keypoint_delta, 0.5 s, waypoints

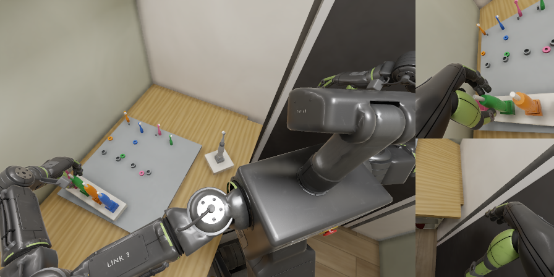R 459 497 535, 0 100 1, -57 0 82, 96, tips 15 -12 123, 21 106 124, 4 106 125, -13 107 122, -28 104 102. L -429 689 309, 0 100 -1, -3 -1 -100, 29, tips 15 -24 124, 24 -68 126, 6 -69 125, -10 -41 63, -21 -39 59. Base. Camera 848, 4 81 58, 100 -5 0

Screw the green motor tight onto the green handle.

R500500500 L499499501538501515466500487t500500500i500500500m500500500r500501503l500500500
